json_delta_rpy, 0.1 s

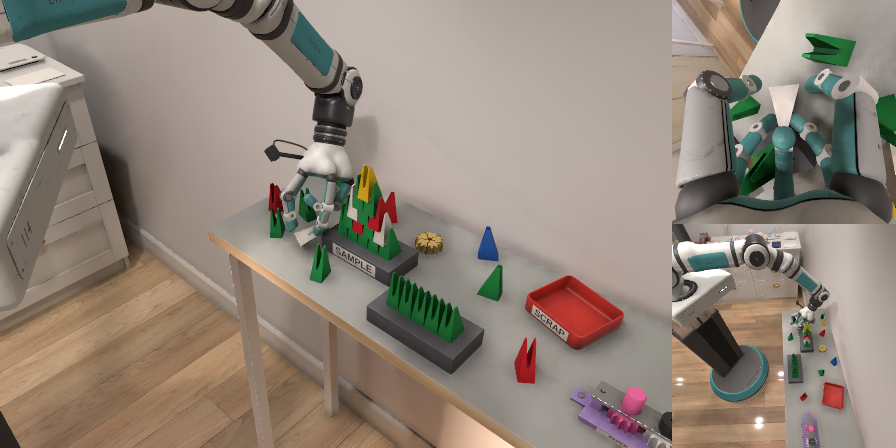R 482 347 40, -27 -45 -85, 86 28 -42, 43, tips 0 -53 147, 49 -16 147, 9 12 147, 12 -17 93, -15 -5 148. Base. Camera 352 -503 652, 16 80 -58, 98 -20 -2

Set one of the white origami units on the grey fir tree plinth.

{"arm": {"position": {"x": 0.0, "y": 0.0, "z": 7.0}}}
